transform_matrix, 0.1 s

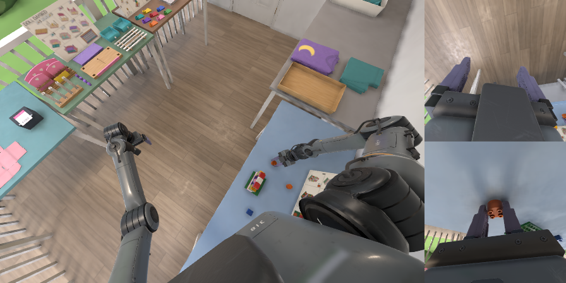R 127 -480 782, 9 36 -93, -97 24 0, 31. L 607 188 980, 0 0 -100, 0 -100 0, 94. Base. Camera 205 -28 1731, 27 -17 -95, -53 -85 0
right matrix: -0.222 -0.971 0.090 0.127 -0.901 0.240 0.361 -0.480 -0.372 0.000 -0.928 0.782; gripper: 0.031
left matrix: 1.000 0.000 0.000 0.607 0.000 -1.000 0.000 0.188 0.000 0.000 -1.000 0.980; gripper: 0.094
base: 0.000 0.000 0.000

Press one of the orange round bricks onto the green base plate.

right matrix: -0.230 -0.969 0.093 0.127 -0.899 0.248 0.360 -0.480 -0.372 0.000 -0.928 0.782; gripper: 0.000
